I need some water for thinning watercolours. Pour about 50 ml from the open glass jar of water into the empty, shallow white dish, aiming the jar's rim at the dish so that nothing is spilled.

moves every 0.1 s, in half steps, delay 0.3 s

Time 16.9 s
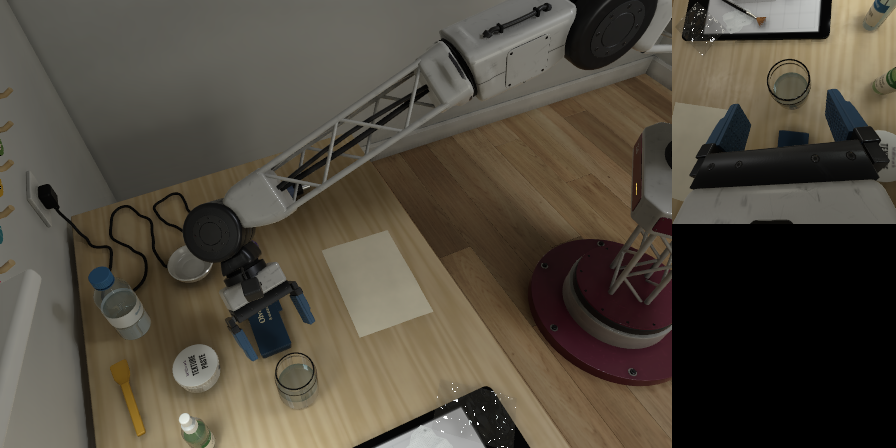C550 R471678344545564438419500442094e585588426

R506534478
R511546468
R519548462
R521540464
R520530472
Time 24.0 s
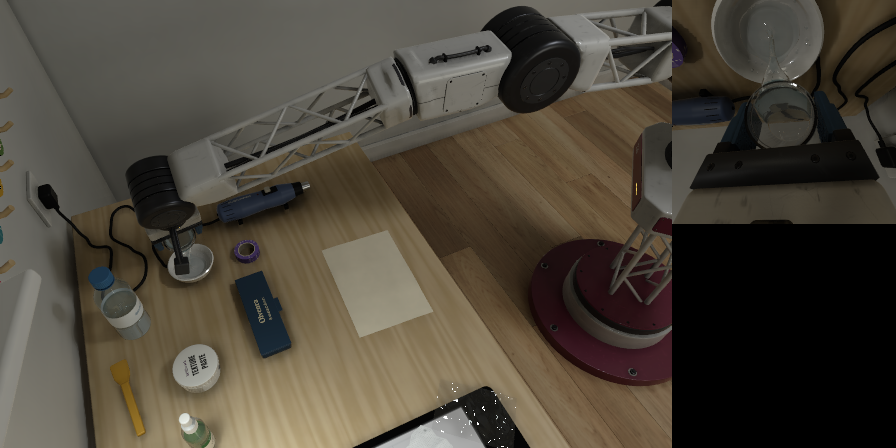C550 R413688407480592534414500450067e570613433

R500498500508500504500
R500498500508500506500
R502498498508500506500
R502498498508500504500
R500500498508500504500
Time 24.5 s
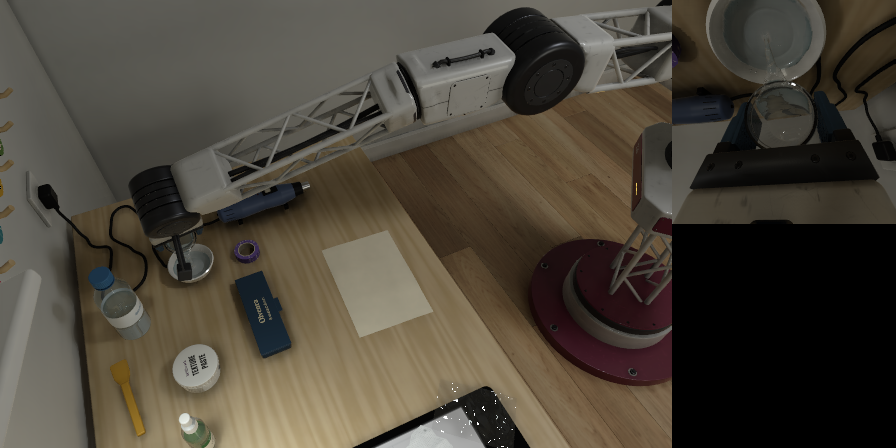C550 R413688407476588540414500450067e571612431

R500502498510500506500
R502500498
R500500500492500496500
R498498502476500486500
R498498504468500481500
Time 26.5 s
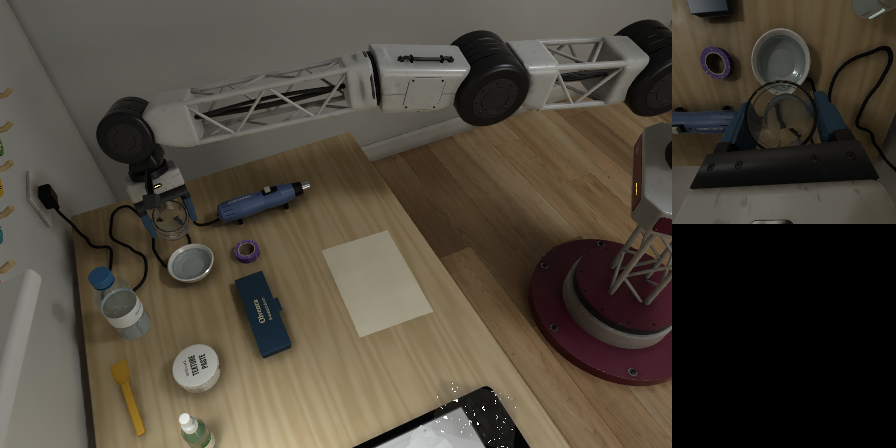C550 R414680406517594471413500450067e560631448

hold
hold
hold
R500498500
hold
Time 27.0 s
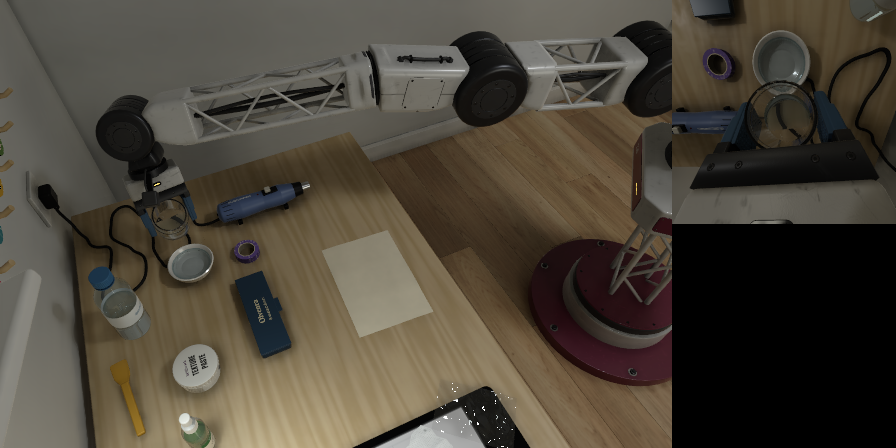C550 R414680406517594470413500450067e559632448

hold
R500498500
hold
R500498498498500498500
R502498496494500496500
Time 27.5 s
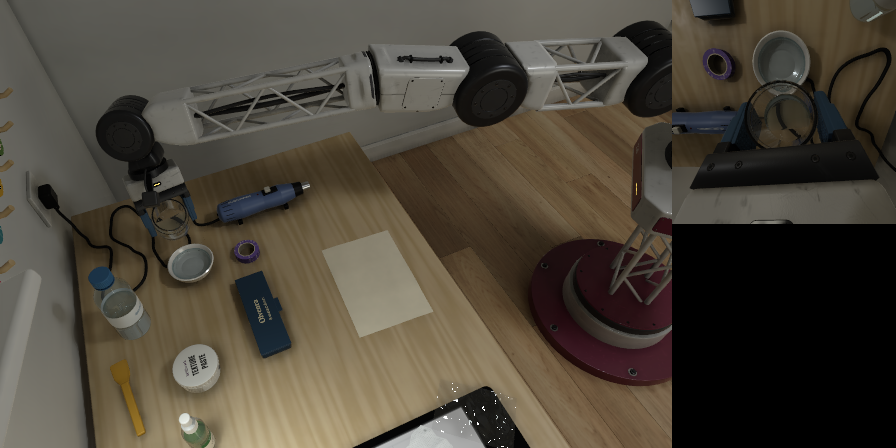C550 R414680406517594471413500450067e559632448

R508496490486500492500
R516488480478500486500
R529486465474498484500
R543480447472498484500e516426496
R555472435474500484500e524402488
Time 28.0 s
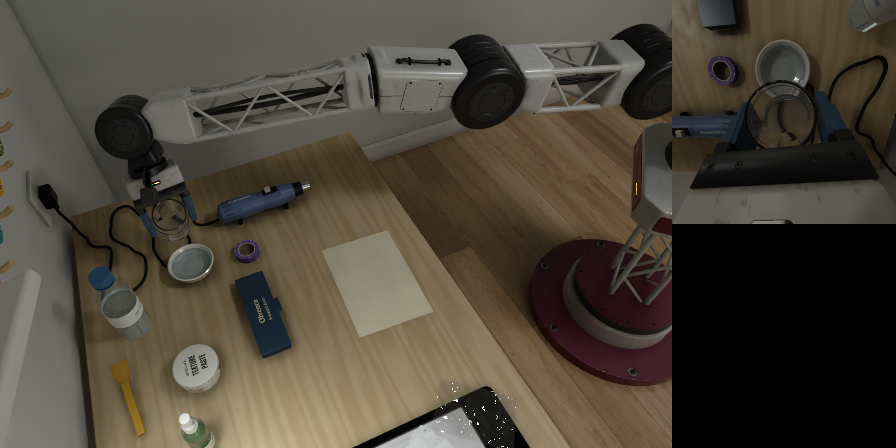C550 R415678403522590462413500450067e559635449

R565480425476498484500e528400480
R573486415478498486500e532406471
R577494411482498488500
R577496413486496490500
R577498411488496492500
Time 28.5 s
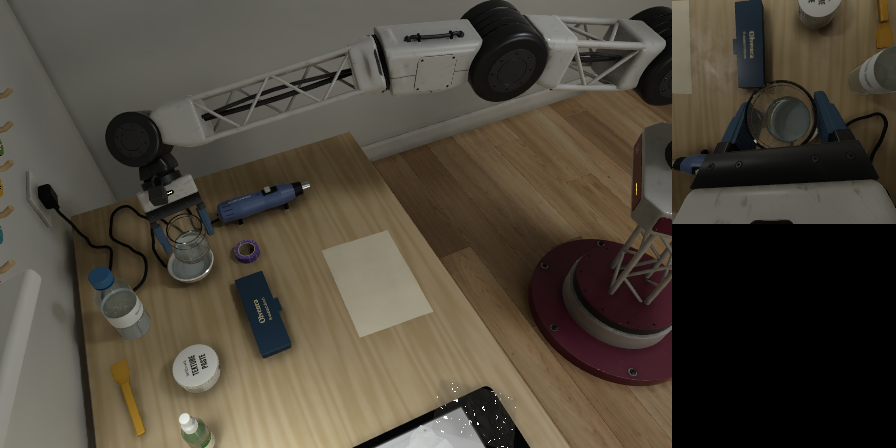C550 R430674385534575443414500449067e565612445

R575498413490496494500
R575496413492494494500
R575498415494494496500
R577500415
R575500415498496500500
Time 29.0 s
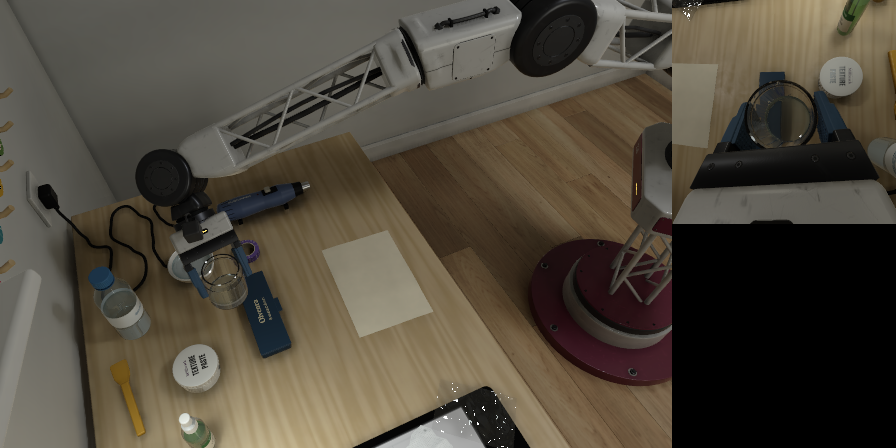C550 R450673362541566437416500446067e574596435

R573506415500496500500
R571522419500496498500
R561542429
R547562445500498500500
R527564470
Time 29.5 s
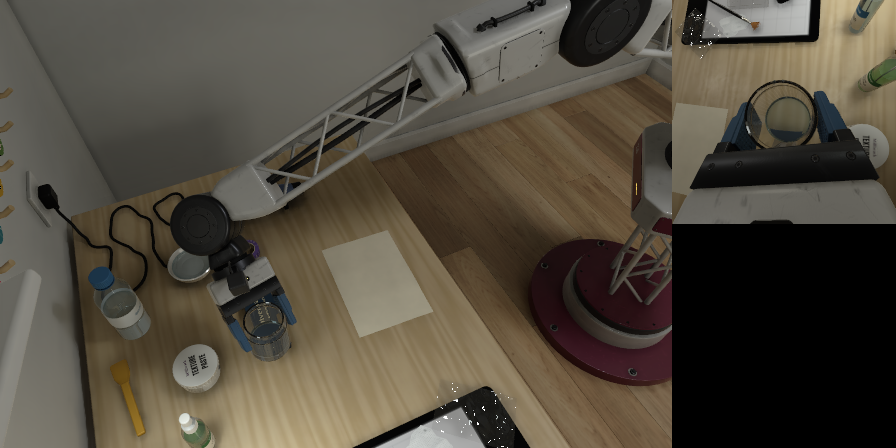C550 R470675339544564437418500443067e584586423

R512556488
R504544498
R502530498
R500516500
R500510500
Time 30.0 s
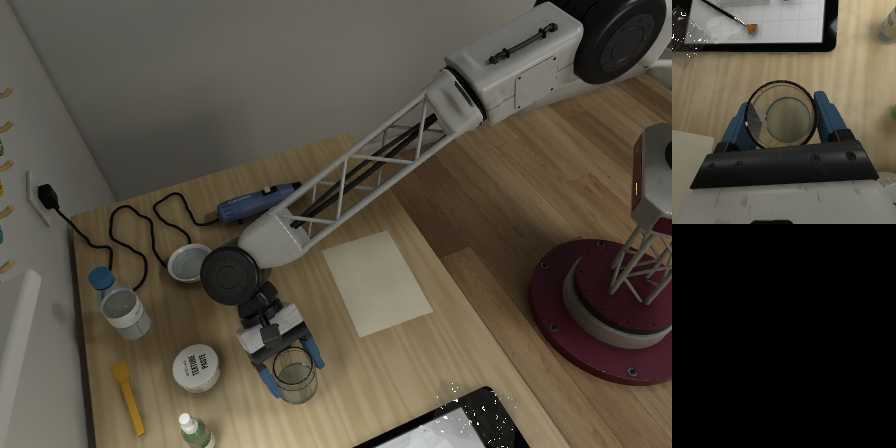C550 R477690331545564438419500442067e584590418

hold
R500502500
hold
hold
hold
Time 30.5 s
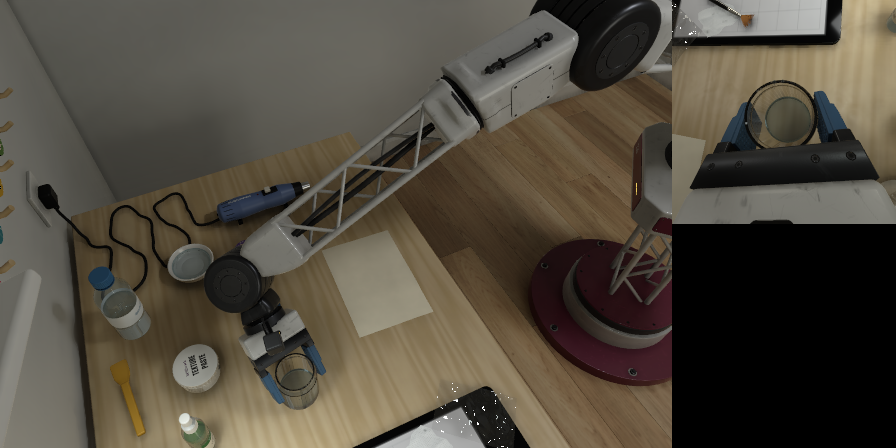C550 R477693331545564438419500442067e584592418

hold
R500500500
hold
hold
R500502500500500500526
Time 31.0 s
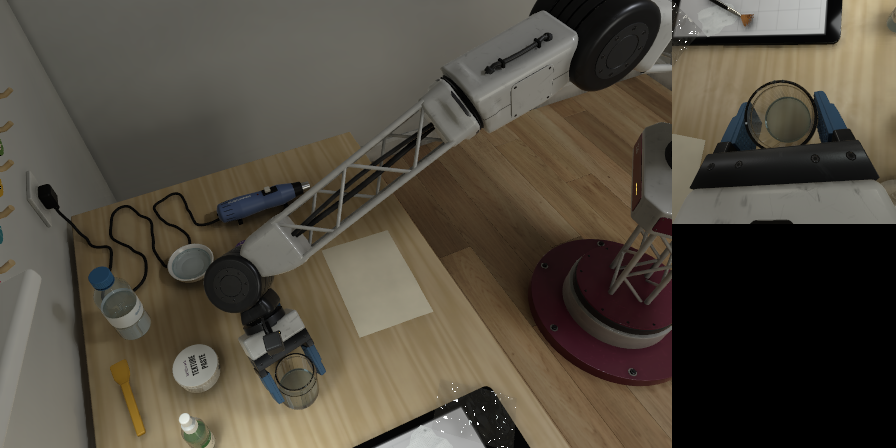C550 R477693331545564438419500442067e584592418

hold
hold
hold
hold
hold
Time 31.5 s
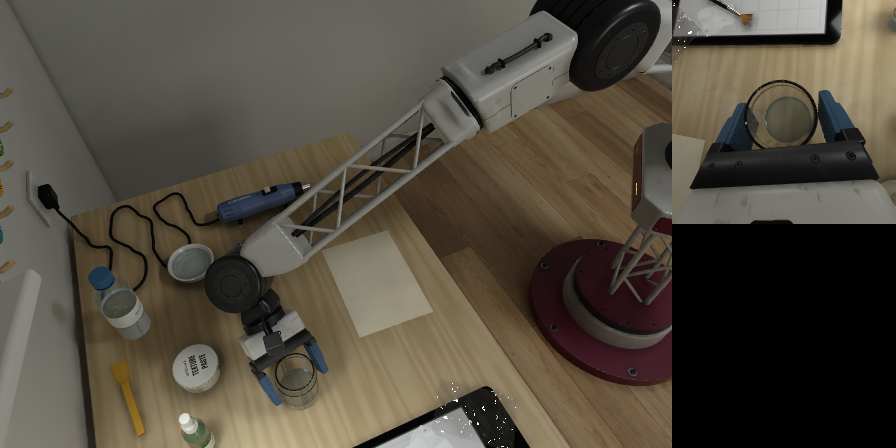C550 R477693331544564438419500442093e584592418

R498498502
R494492508
R490484516
R480470528
R477456540
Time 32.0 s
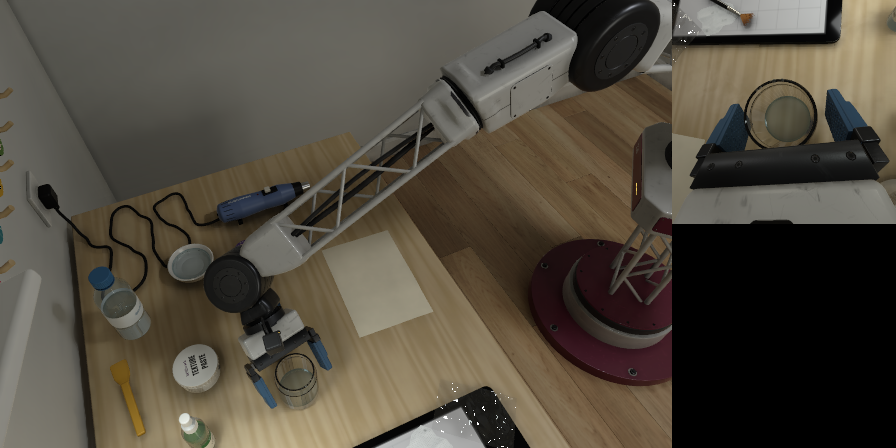C550 R477693332545564438419500442093e584592418

R487442546
R503434548
R521430544
R533432537
R537436531
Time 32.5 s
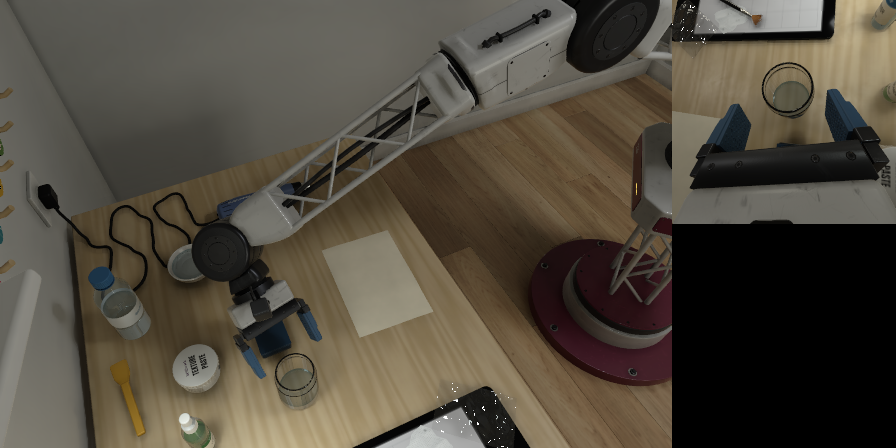C550 R474679343544564437419500442093e585584424

R534446527
R526460520
R516474514
hold
hold
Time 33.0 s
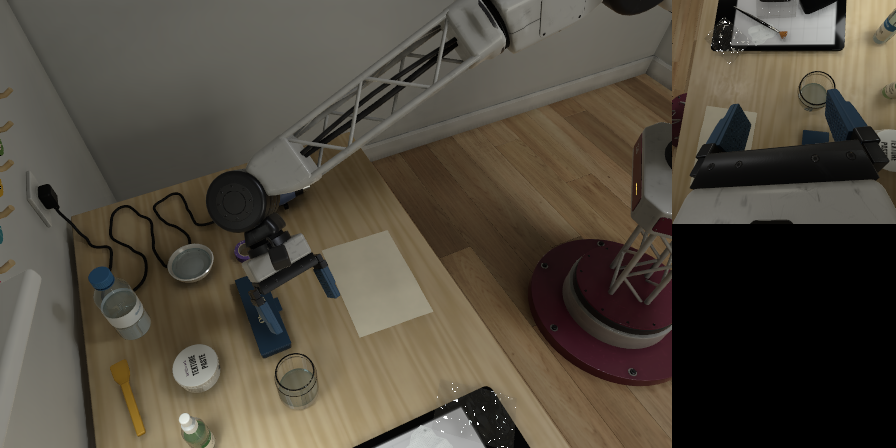C550 R482665350544564437418500442093e594568430

hold
hold
hold
hold
hold
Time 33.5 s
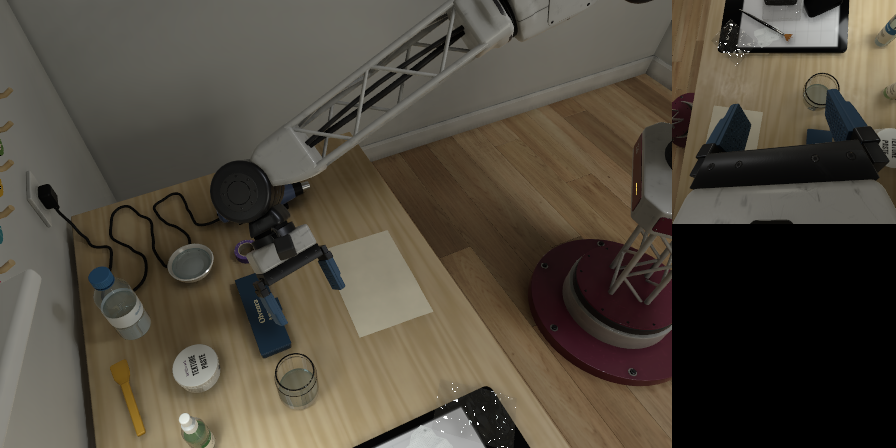C550 R483664351544564438419500442093e594566431

hold
hold
hold
hold
hold
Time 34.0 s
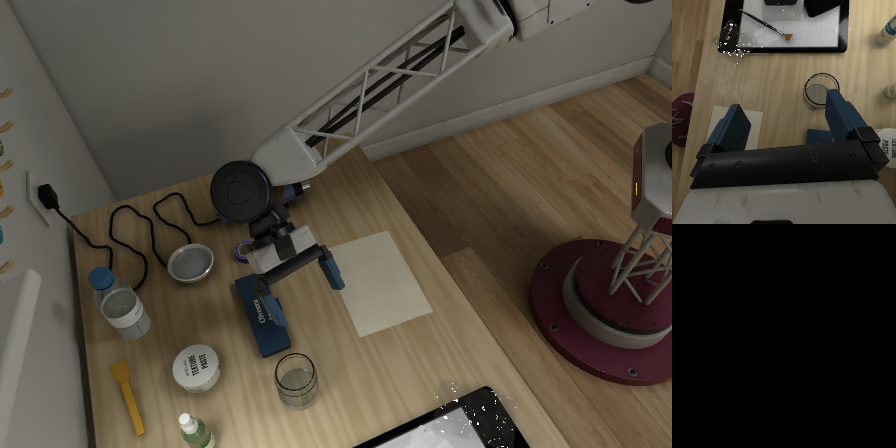C550 R483664351545564438419500442093e594566431

hold
hold
hold
hold
hold
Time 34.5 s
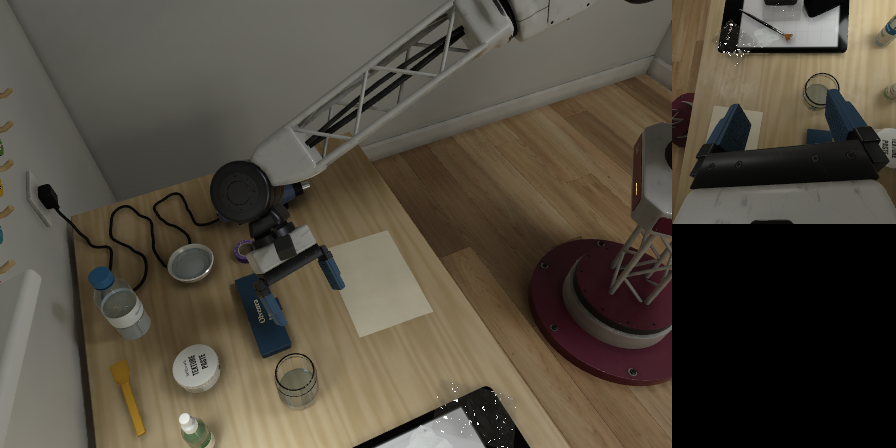C550 R483664351545564438419500442093e594566431

hold
hold
hold
hold
hold
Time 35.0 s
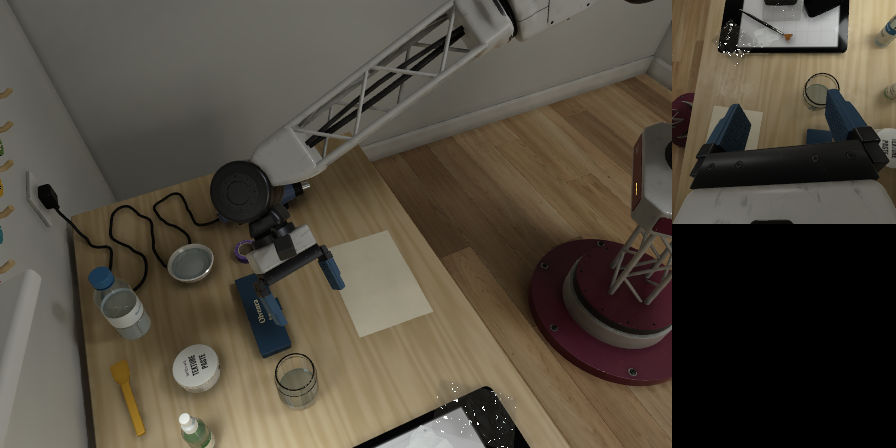C550 R483664351545564438419500442093e594566431

done
